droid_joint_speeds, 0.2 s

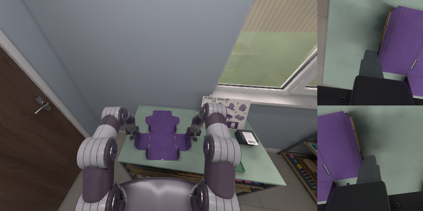R joints 12 50 24 82 -1 23 -9, 479 -278 77, 1 -1 -100, -3 -100 1, 0. L joints 1 45 38 68 -1 29 -1, 495 198 77, 0 1 -100, -2 -100 -1, 0. Torso joints 761. Base. Camera 26 -1 882, 73 -1 -69, -1 -100 0

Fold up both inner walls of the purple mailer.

[-0.19, -0.06, 0.03, 0.06, 0.00, -0.03, 0.20, 1.00, -0.18, -0.05, 0.01, 0.04, 0.00, 0.00, 0.19, 1.00, 0.001, 0.000, 0.000, 0.00]
